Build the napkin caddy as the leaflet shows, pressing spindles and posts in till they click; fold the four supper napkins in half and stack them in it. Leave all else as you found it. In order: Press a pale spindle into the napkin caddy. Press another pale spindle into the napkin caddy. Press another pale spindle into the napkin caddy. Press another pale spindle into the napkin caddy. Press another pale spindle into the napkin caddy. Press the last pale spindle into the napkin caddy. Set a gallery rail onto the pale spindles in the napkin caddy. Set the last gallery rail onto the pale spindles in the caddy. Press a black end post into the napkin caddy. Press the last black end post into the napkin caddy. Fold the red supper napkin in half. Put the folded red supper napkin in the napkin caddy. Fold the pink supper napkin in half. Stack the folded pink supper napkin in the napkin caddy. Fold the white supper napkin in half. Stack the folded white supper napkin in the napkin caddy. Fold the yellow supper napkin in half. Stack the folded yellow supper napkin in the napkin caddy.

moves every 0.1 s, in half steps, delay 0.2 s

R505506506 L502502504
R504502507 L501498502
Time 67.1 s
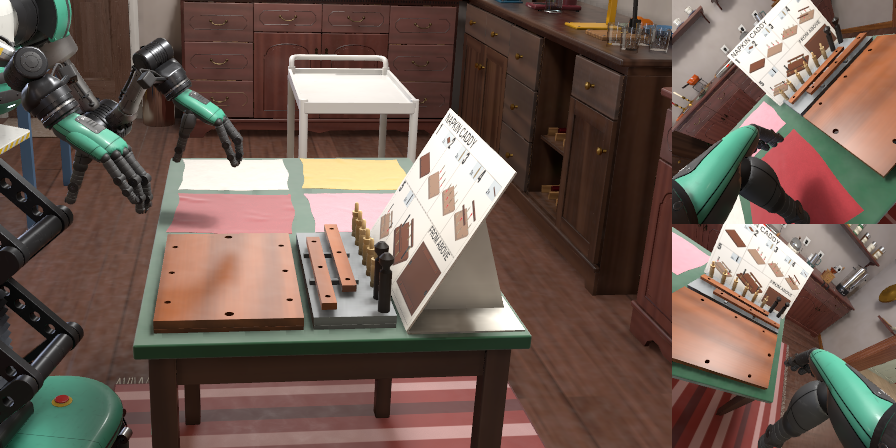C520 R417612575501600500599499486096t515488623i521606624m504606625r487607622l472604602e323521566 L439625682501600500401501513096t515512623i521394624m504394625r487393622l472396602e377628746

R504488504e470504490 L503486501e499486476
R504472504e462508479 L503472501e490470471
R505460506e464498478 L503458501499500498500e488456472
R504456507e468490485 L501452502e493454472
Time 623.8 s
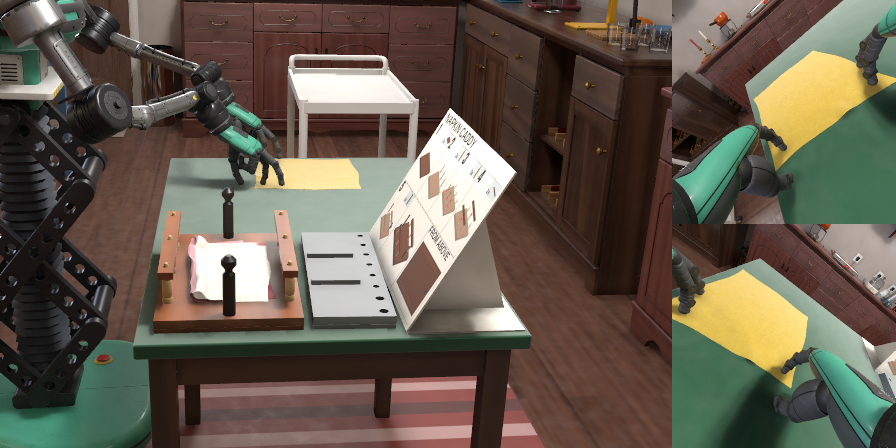C520 R450658752496600505600504504058t514537624i522588625m504632618r490538559l479537555e395605671 L446658801496600496400496496057t512463625i521414625m504369618r490462558l479463555e353588837

R470512497 L468510498
R469512496 L468510498
R469512496 L470510497
R470512497 L470510497
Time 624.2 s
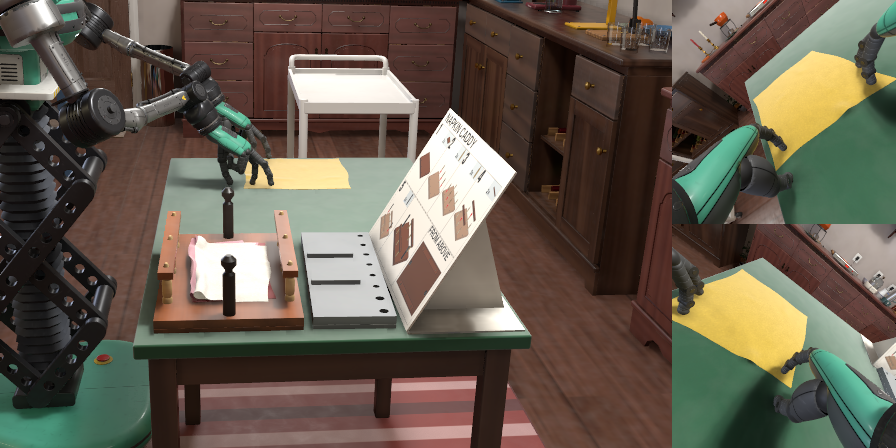C520 R445658751496600505600504504058t514537624i522588625m504632618r490538559l479537555e392606670 L440658800496600496400496496057t512463625i521413625m504369618r490462558l479463555e350587839

R470512497 L470510497
R471512497 L472510498
R474512497 L475510499
R477512498 L478510500
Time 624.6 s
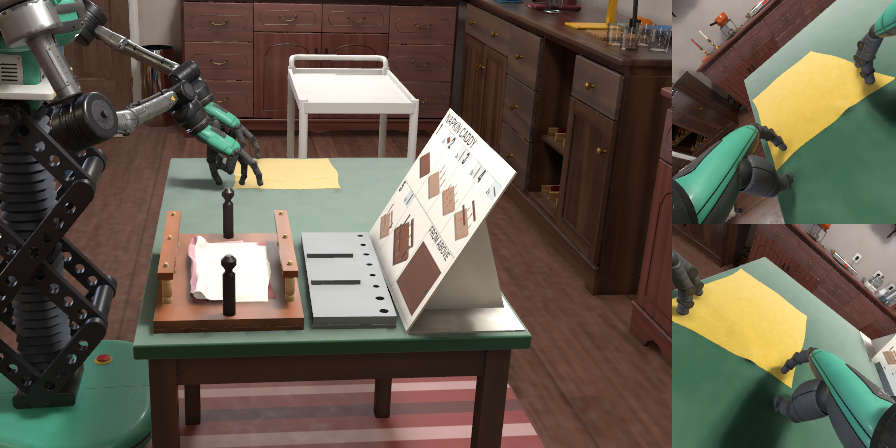C520 R438658750496600505600504504058t514537624i522589625m504632618r490538559l479537555e389607667 L433658799496600495400496496057t512463625i521413625m504369618r490462558l479463555e344584841

R479512497 L482510500
R483510497 L487510500
R488512499 L489510501
R493512499 L494510501
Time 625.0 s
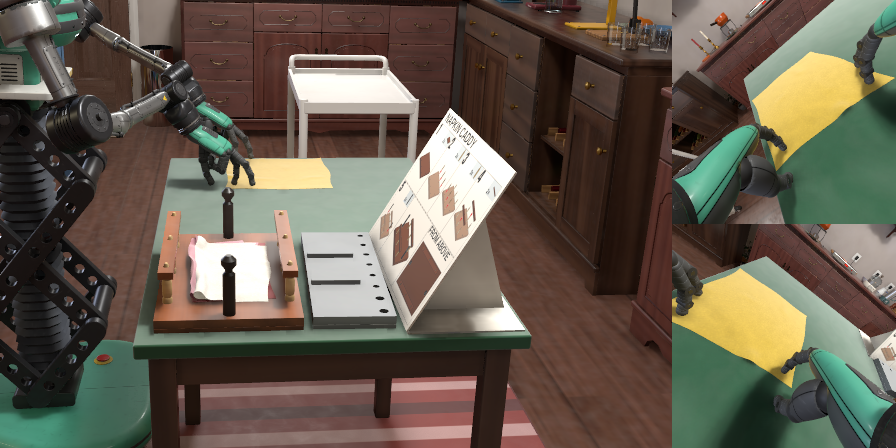C520 R435658750496600505600504504058t514537624i522589625m504632618r490538559l479537555e387608666 L429658799496600495400496496057t512463625i521413625m504369618r490462558l479463555e342582842

L496510502
hold
hold
hold
R498506501 L501504502
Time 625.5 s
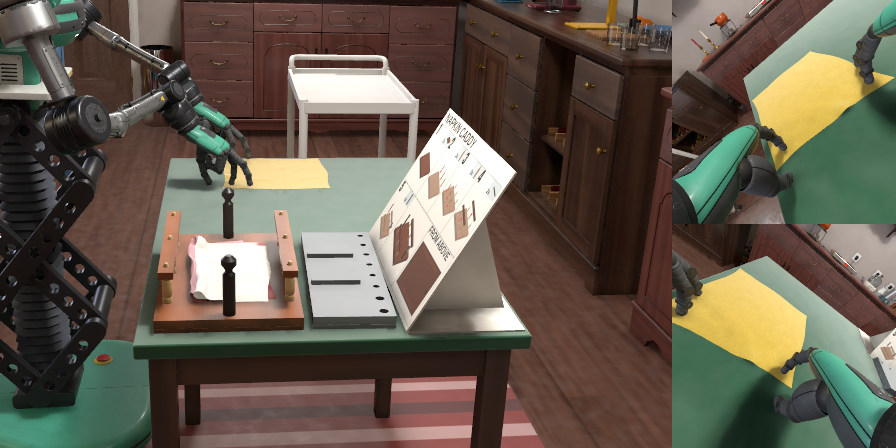C520 R434658750496600505600504504058t514537624i522588625m504632618r490538559l479537555e386608666 L428658799496600495400496496057t512463625i521413625m504369618r490462558l479463555e341582843

R500498500497498504500 L504496503
R512490501 L514488502
R523486502 L526484503
R535490502498498501500 L536492504500498500500
R543498505500496500500 L543500505502496499500
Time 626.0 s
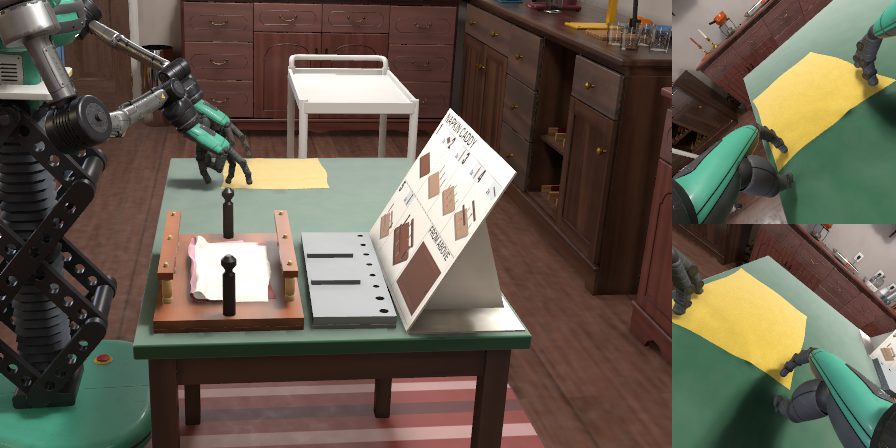C520 R434656750495600504600505505055t514537624i521582625m504632618r490538559l479537555e387608666 L428656799495600495400495496054t512463625i521418625m504369618r490462558l479463555e342581843

R546502506500496500500 L546502506501496497500
R545502504 L546502506
R545502504499498498500 L544502507501496497500
R545502504499496498500 L546502506
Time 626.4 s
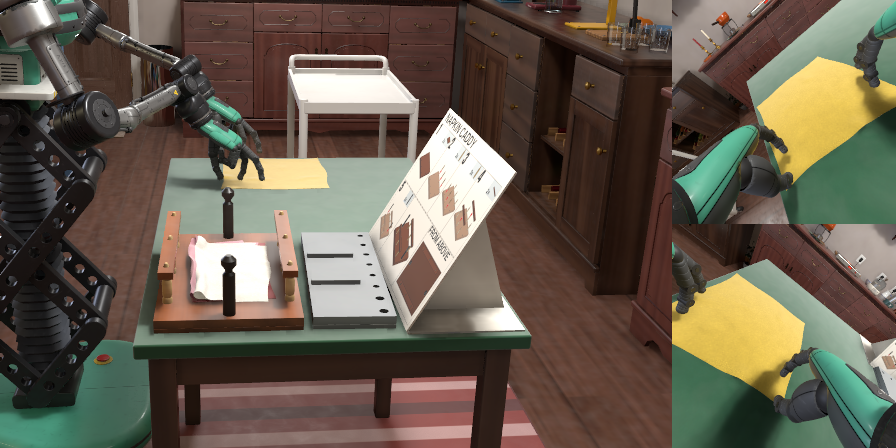C520 R442655750494600504600505507055t514537624i521582625m504632618r490538559l479537555e391606668 L436654799496600496400496494054t512463625i521418625m504369618r490462558l479463555e346584841

R545502504 L546502506501496497500
R545504504502496499500e512492494 L546504506
R545504504502496499500 L546504506499496498500
R547502503499496498500 L546504506499496498500
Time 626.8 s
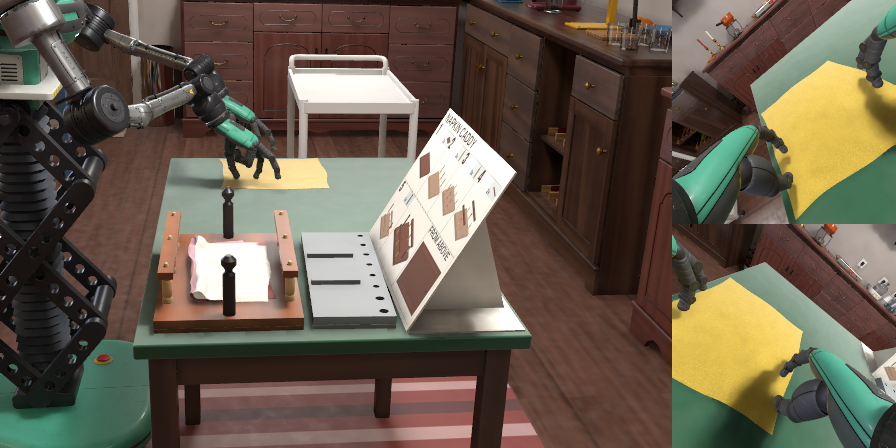C520 R451654751495600503600505509055t514537624i521582625m504632618r490538559l479537555e395604671 L445654800498600496400498492054t512463625i521418625m504369618r490462558l479463555e352588838

R545504504 L544504507
R544506507 L544506507502498499500
R539508507 L541510506
R536510504 L535510507
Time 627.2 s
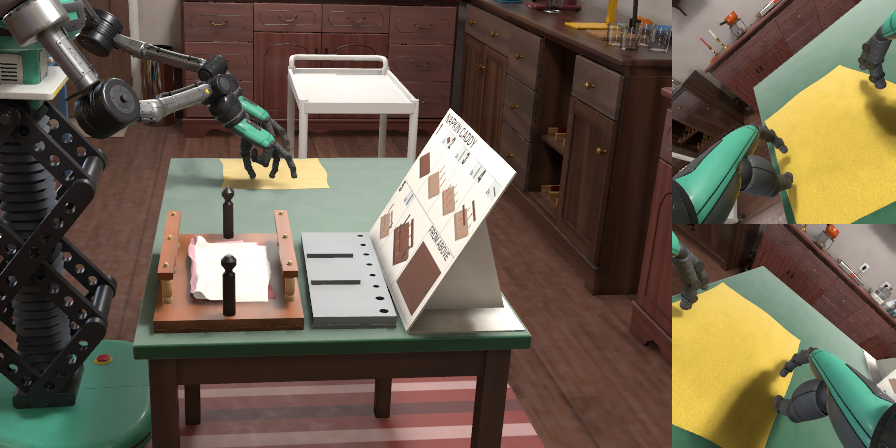C520 R460654752496600503599504511055t514537624i521582625m504632618r490538559l479537555e399601673 L454653801499600495401498490054t512463625i521418625m504369618r490462558l479463555e358591834

R527510504 L525508505
R520506503 L517508503
L510508502
R505506502
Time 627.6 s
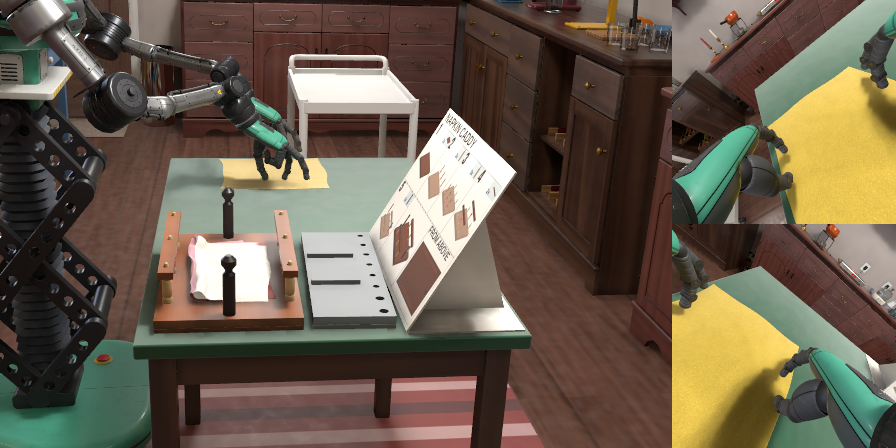C520 R466655752496600503599504511055t514537624i521582625m504632618r490538559l479537555e402599677 L461654802499600496401499490054t512463625i521418625m504369618r490462558l479463555e363592831

L505504502
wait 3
R504506504
hold
R506506504
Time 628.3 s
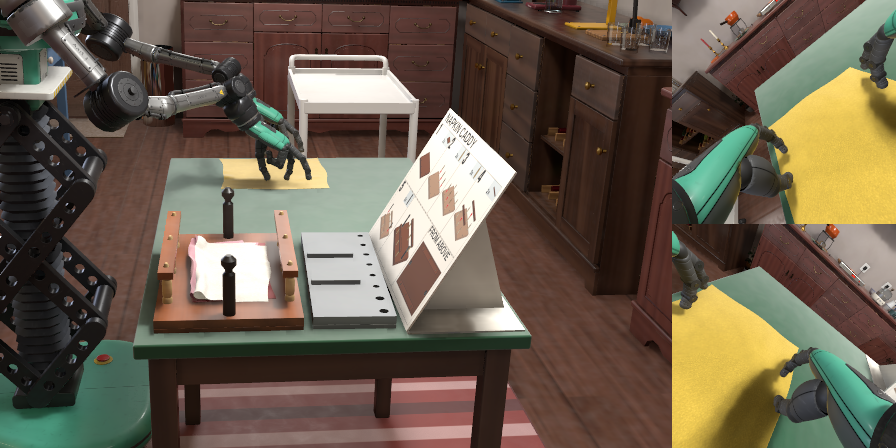C520 R467655752496600503599504511055t514537624i521582625m504632618r490538559l479537555e402599677 L462654802499600496401499490054t512463625i521418625m504369618r490462558l479463555e363592831

hold
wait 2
Rt498485500
Rt498483500
Rt498484500
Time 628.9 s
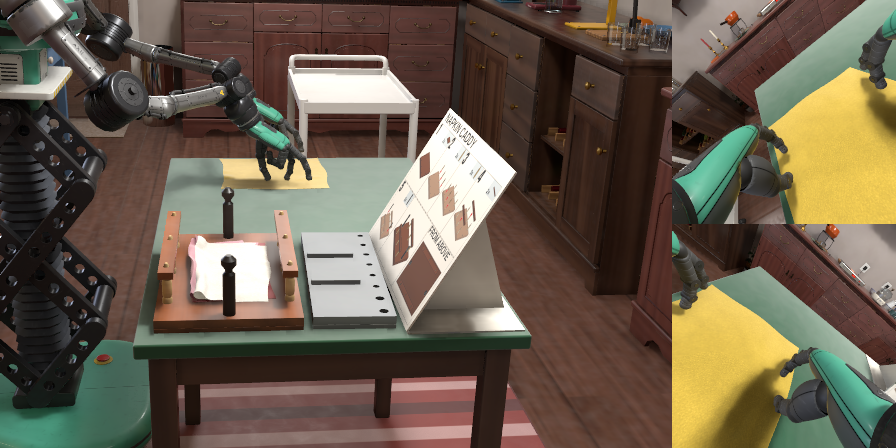C520 R467655753496600503599504511055t514536624i521582625m504632618r490538559l479537555e402599678 L462654802499600496401499490054t512463625i521418625m504369618r490462558l479463555e363592831

R504506503500498500500
hold
R505506502500500500500
hold
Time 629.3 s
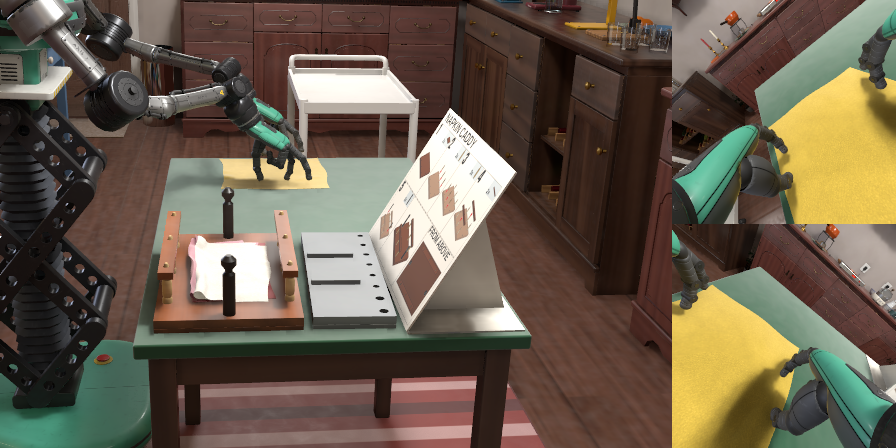C520 R467655753496600503599504512073t512519624i521582625m504632618r490538559l479537555e402599677 L462654802499600496401499490054t512463625i521418625m504369618r490462558l479463555e363592831

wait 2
Lt499513499
Lt499514499
Lt498516499
Lt499510500
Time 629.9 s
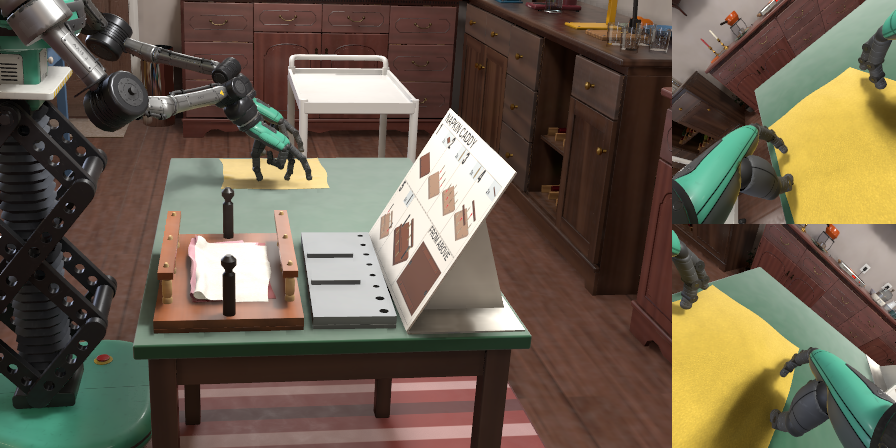C520 R467655753496600503599503512073t512518624i521582625m504632618r490538559l479537555e402599677 L462654802499600496401499490060t511469624i521418625m504369618r490462558l479463555e363592831

hold
hold
hold
hold
hold
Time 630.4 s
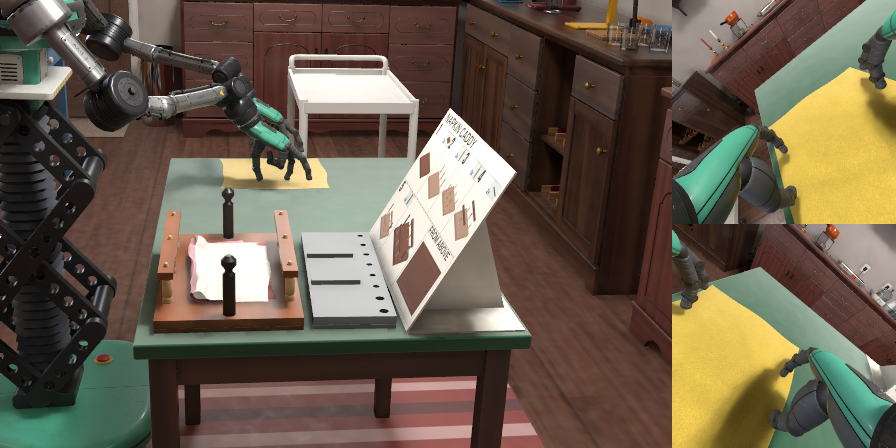C520 R467655753496600503599503512073t512518624i521582625m504632618r490538559l479537555e402599677 L462654802499600496401499490073t510482624i521418625m504369618r490462558l479463555e363592831

R504508504 L504510500499498498500
R505512506501500497500 L506516499
R505514506 L506518499499498498500
R506514504501500497500 L506516499501498497500
L504512500
hold
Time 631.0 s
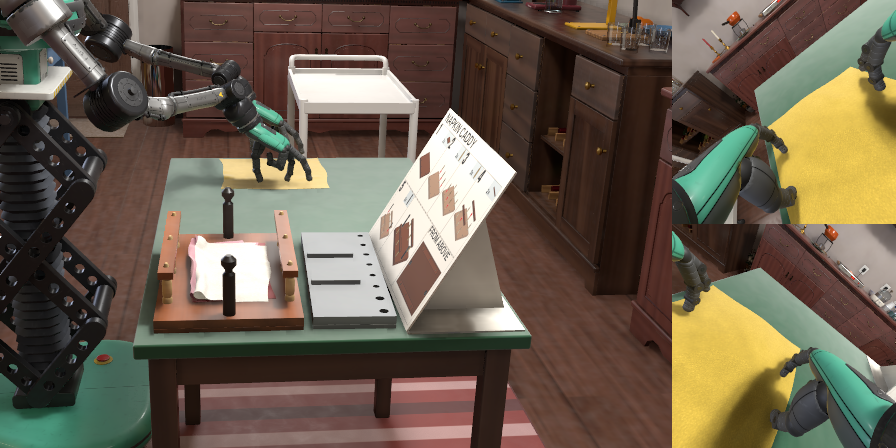C520 R468656753498600504599502511073t512518624i521582625m504632618r490538559l479537555e402599678 L462656801501600496401500488073t510482624i521418625m504369618r490462558l479463555e363593830

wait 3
R504506503 L504506503
R504508503 L504508503
R504510503 L505510502
R505512502 L505512502
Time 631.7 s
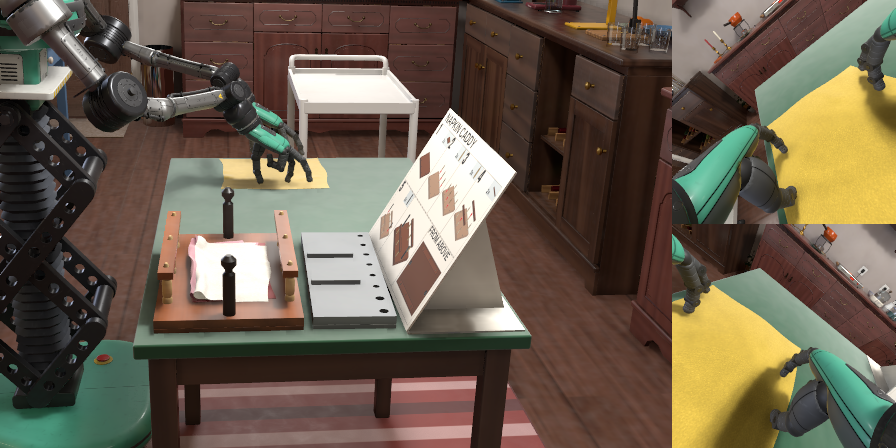C520 R468657753498600504599501511073t512518624i521582625m504632618r490538559l479537555e402600678 L462657801502600496401501488073t510482624i521418625m504369618r490462558l479463555e363594829

R505512502 L505510502
R505510502 L504510503
R504510504 L504512503
R506512504
